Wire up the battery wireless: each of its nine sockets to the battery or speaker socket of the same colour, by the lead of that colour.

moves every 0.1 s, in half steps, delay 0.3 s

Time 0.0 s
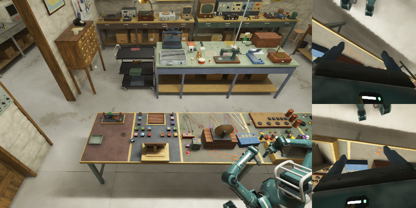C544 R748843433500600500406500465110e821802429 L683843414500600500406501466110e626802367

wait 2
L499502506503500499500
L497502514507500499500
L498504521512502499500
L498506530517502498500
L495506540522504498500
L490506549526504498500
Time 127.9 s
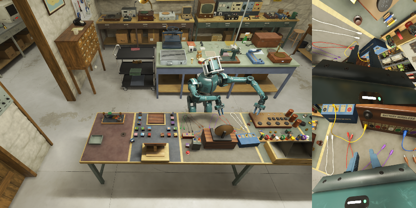C544 R696878582529579446410503457032e608813592 L795876583472585455545471416031e797821681

R593580494 L480506492499510479500
R565572488 L485504494501508485500
R533562484 L490502497500504491500
R515544485498500499500 L494500499498502495500
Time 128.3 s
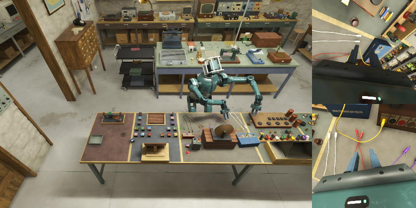C544 R718896581529577443411500454032e631826593 L788877580487589456528461412031e796818679

R506526489e511510506 L496500498500502496500
R502510496e504500502
hold
hold
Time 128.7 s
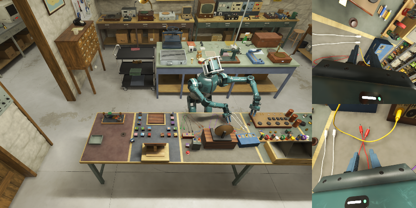C544 R725908579529576443411500454032e641836597 L786878580492589456522459412031e796817678

hold
R502514496500500500497
R504528493
R505538491
R505540491
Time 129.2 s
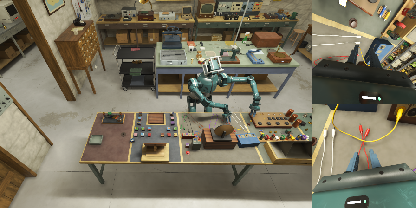C544 R725909578530576443411500454032e641836597 L786878579492590457522459411031e796817677

R505536491
R502526492
R502516496500500500497
R500510500
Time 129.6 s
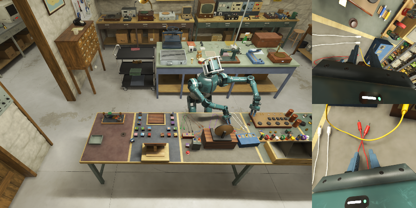C544 R726916577529576443411500454029e643841599 L786878579492590457522459411031e796817677

R500506500
hold
R500506500502500501475
hold
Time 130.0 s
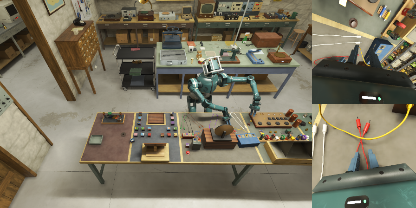C544 R726920575530576442411500454025e644844599 L786878580492590457522459411031e796817677

hold
hold
R498506499
R493502510
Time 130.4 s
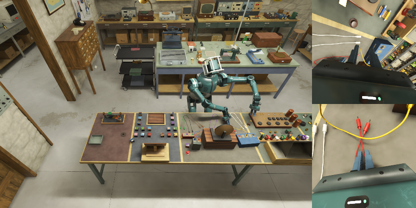C544 R726920576529576443411500454004e644844599 L786878580492590457522459411031e796817677

R484498526
R476496546e490486493
R468496558
R465500563
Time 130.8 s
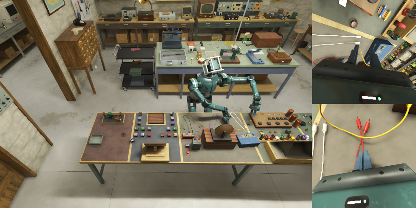C544 R725920577529576443411500454002e643844599 L786878579492590457522459411031e796817677

R467500564
R467500564
R470500559
R478502543
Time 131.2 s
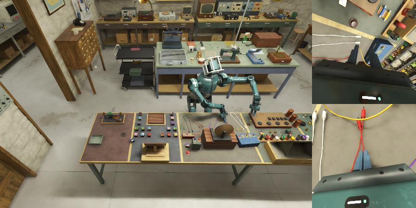C544 R719919590529577443411500454002e641842598 L786878579492590457522459411031e796817677

R485502528500500500524e504500502
R493500514
hold
hold
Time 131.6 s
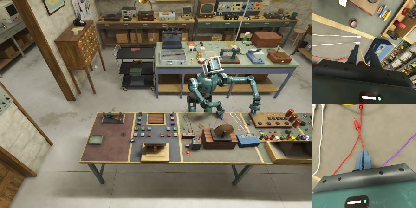C544 R713919601529577443411500454002e639844597 L786878579492590457522459411031e796817677

hold
hold
R500498500500500500505
R503480495
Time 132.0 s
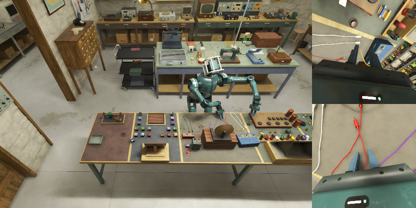C544 R712919602530576443411500454026e640843598 L786878579492590457522459411031e796817677

R506460488
R512458477
R516466470
R517478468
R516488470
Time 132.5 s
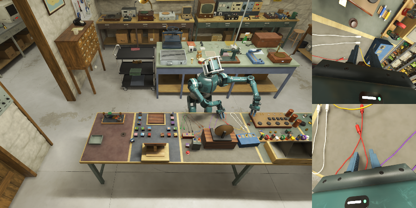C544 R713913600530576443411500454031e639841597 L786878579492590457522459411031e796817677

R511494479
R506498488
hold
hold
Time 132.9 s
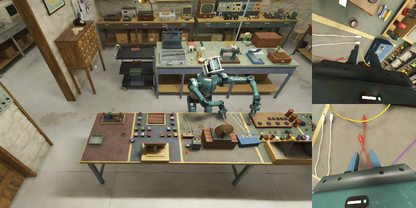C544 R717909594530577443411500454031e638838596 L786878579492590457522459411031e796817677

hold
R495510504500494500497
R492520507500488500494e495498497
R489530512500484500500e488504496
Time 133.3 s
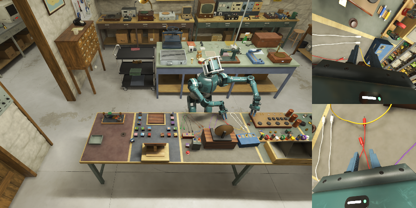C544 R717909593530576443411500454031e638837596 L786878579492590457522459411031e796817677

R488536514500482500500
R491538509500486500500
R496532503500492500500
R500520500
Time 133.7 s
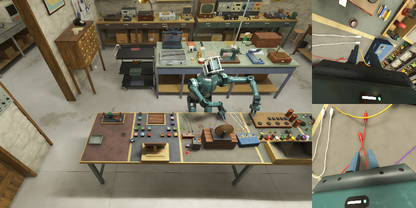C544 R716914595535576446416500446025e637838595 L786878579492590457522459411031e796817677

R500512500
hold
hold
R500506500502500501475
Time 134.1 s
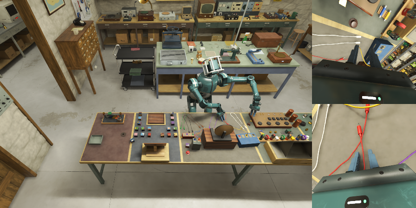C544 R715920595538576447419500442025e635842595 L786878579492590457522459411031e796817677

hold
hold
hold
hold
hold
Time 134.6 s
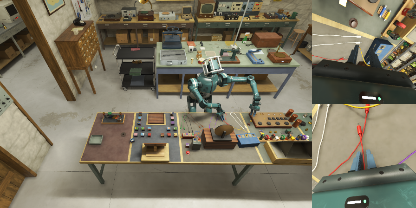C544 R715920595538576447419500442011e635842595 L786878580492590457522459411031e796817677

R497502501502502501500
R493496501500506500500
R478490502500512500500
R463486506500520500500
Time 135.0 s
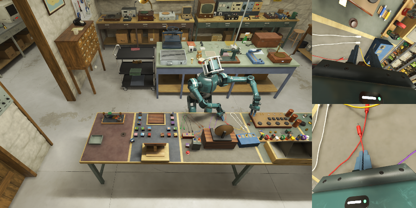C544 R714920595538576447419500442002e635842595 L786878579492590457522459411031e796817677

R454490506500526500500e488500496
R452500506500526500500e492504498
R457506505499522502500
R469510504500518500500
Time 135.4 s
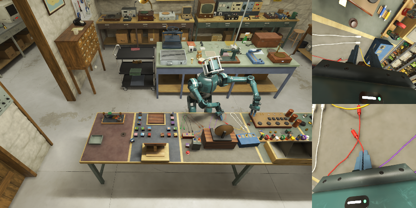C544 R709918596531576444413500452002e633842595 L786878579492590457522459411031e796817677

R480508503500512500522
hold
hold
hold
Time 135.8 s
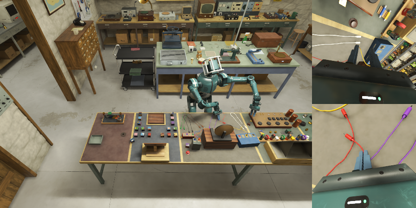C544 R700919597522576439406500466002e631843595 L786878579492590457522459411031e796817677

hold
hold
R504490497500500500507
R507468490
